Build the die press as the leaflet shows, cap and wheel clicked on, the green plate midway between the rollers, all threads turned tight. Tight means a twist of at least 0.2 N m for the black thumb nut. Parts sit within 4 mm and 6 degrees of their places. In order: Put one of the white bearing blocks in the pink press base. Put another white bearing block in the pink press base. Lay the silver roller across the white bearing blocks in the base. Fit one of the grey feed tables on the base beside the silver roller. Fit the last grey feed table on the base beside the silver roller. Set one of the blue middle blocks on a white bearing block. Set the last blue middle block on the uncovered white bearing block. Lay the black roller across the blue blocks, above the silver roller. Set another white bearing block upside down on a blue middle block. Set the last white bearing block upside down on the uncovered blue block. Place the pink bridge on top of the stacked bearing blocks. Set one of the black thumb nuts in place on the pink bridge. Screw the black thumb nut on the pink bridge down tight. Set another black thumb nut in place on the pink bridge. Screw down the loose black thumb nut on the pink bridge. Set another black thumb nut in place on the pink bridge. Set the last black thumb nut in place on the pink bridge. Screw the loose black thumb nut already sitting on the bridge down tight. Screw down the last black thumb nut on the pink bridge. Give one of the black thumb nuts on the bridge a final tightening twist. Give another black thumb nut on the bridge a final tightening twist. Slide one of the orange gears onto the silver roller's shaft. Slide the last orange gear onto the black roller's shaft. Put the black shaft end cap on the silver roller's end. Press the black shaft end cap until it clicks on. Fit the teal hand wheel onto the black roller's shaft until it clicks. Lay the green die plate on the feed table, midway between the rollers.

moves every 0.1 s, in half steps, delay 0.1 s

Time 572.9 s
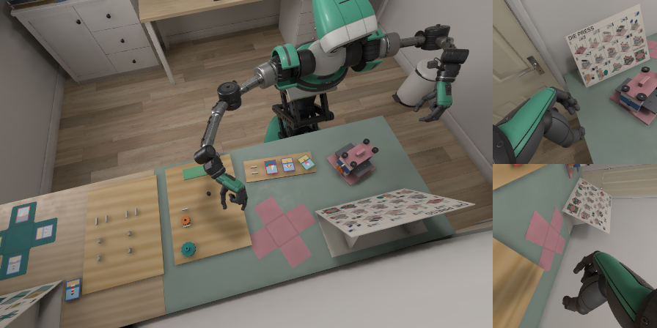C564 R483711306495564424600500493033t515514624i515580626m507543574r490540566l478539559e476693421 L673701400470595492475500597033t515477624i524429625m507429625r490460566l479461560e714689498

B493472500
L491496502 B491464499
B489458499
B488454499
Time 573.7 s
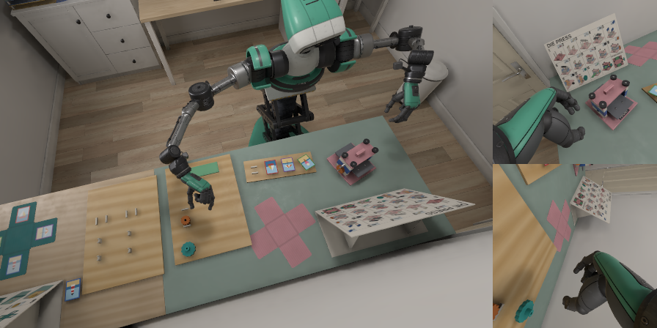C564 R449711306494564424600500492033t515514624i515580626m507543574r490540566l478539559e444693422 L640701400470595493475500597033t515477624i524429625m507429625r490460566l479461560e681689498

B490461499
B492469499
B494477500
B496486500
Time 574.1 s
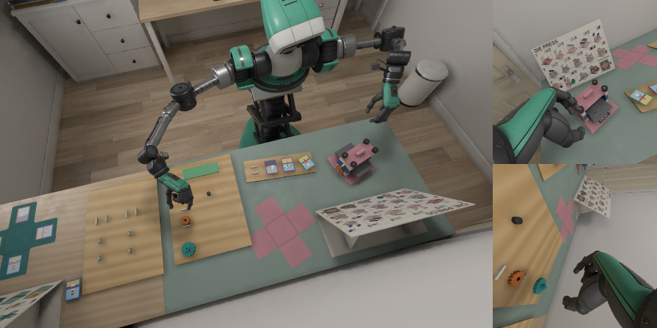C564 R430711307494564424600499492033t515514624i515580626m507543574r490540566l478539559e426693422 L622700399470595493476500597033t515477624i524429625m507429625r490460566l479461560e664689498

hold
hold
hold
hold
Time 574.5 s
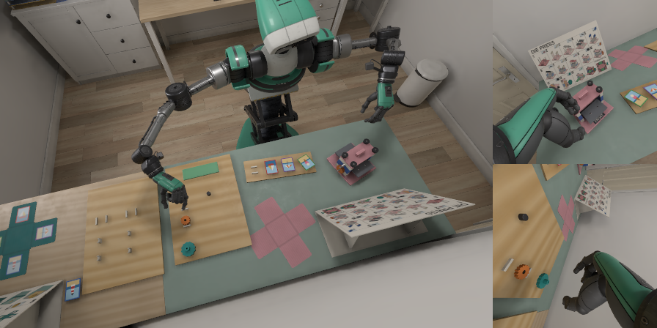C564 R427711307494564424600500492033t515514624i515580626m507543574r490540566l478539559e422693422 L619700400470595493476500597033t515477624i524429625m507429625r490460566l479461560e660689498

hold
R496518501
R498538501
R500566500
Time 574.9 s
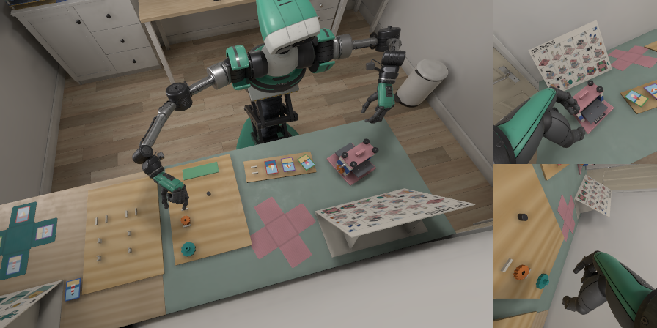C564 R427712307494564424600500492033t515514624i515580626m507543574r490540566l478539559e422693422 L619700399470595493476500597033t515477624i524429625m507429625r490460566l479461560e660689498

R498586501
R497590500
R497578500
R498554501
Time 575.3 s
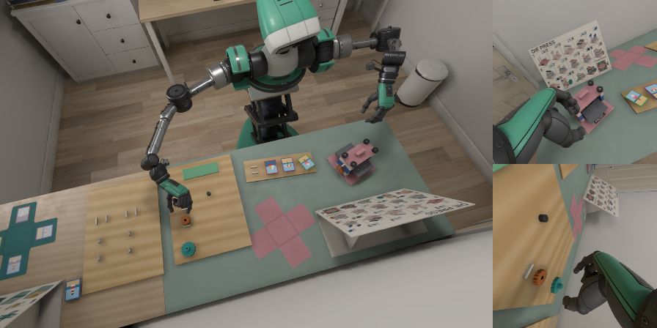C564 R427729307494564424600500492033t515514624i515580626m507543574r490540566l478539559e421698424 L619701399470595493476500597033t515477624i524429625m507429625r490460566l479461560e660689498

R498530501
R498512501
R501504502500502500500
hold
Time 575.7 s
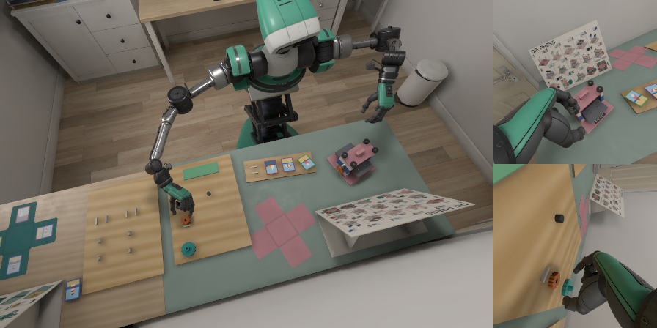C564 R427737307494564424600500492033t515514624i515580626m507543574r490540566l478539559e421701424 L619700399470595493476500597033t515477624i524429625m507429625r490460566l479461560e660689498

hold
hold
R501512494
R503526490
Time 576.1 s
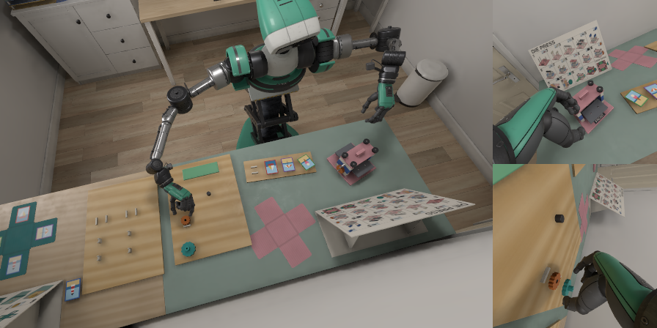C564 R427737307493564424600500491033t515514624i515580626m507543574r490540566l478539559e420701424 L619701399470595493476500597033t515477624i524429625m507429625r490460566l479461560e660689498

R504540485
R504544485
R502534489
R500520493t500503500i499497500
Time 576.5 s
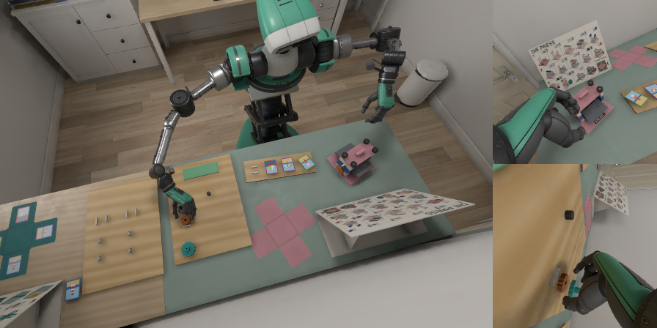C564 R428745304494564424600499491033t515514624i515580626m507543574r490540566l478539559e423703421 L619701399470595493476500597033t515477624i524429625m507429625r490460566l479461560e660689498

R500510497t500505500i499495500
R500504500t500505500i500495500
R500502500t500504500i500494500
Rt500504500i500494500
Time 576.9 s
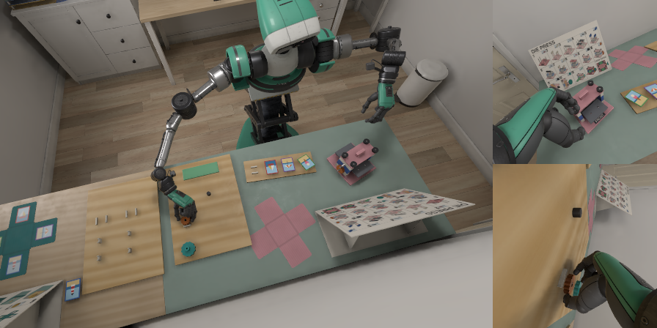C564 R428748303494564424600499491028t515517624i515576626m507543574r490540566l478539559e425705419 L619700399470595493476500597033t515477624i524429625m507429625r490460566l479461560e660689498

Rt500504500i500494500
Rt500504500i500494500
Rt500504500i500493500
Rt500504499i500495499
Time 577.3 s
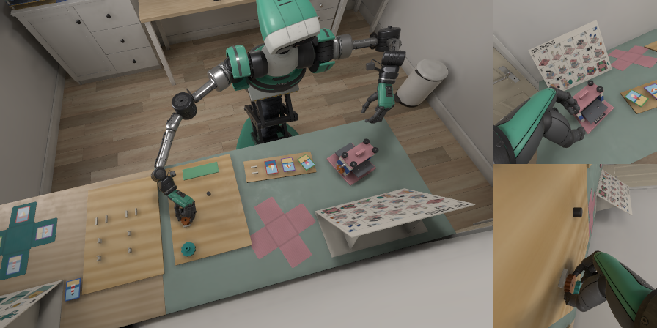C564 R428748303493564424600500491020t515521625i515570626m507543574r490540566l478539559e425705419 L619701399470595493476500597033t515477624i524429625m507429625r490460566l479461560e660689498

Rt501513497i502487496m500500498r500500498l501500499
Rt502521494i504480493m500500497r500500497l501501497
Rt502524493i504478492m500500497
Ri503478493m500500497r500500497
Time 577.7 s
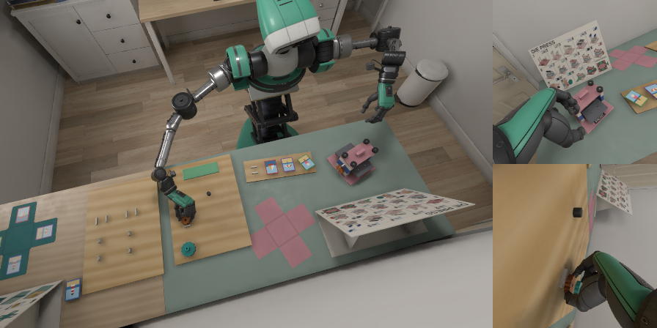C564 R428748303493564424600500491018t515522624i515567625m507543573r490540564l479539558e425705419 L619701399470595493476500597033t515477624i524429625m507429625r490460566l479461560e660689498

R500498500m500500497r500500497l500500498 L499502498
R500492500m500500497l500500498 L491510492
R500484500m500500497r500500497l500500498 L482522479
R501466502m500500497r500500497l500501498 L469538461
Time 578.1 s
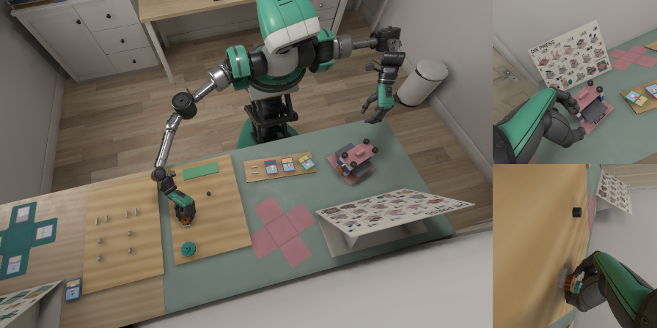C564 R428747303493564424600500491017t515523624i515567625m507544569r491540561l479540555e425705419 L618701399470595493476500597033t515477624i524429625m507429625r490460566l479461560e660688497

R506452501502500499500 L456554448
R522448506505502496500m500500497r499501498l500501498 L451560444
R547452513510504493500 L452558446
R573466521516508488500 L462546456
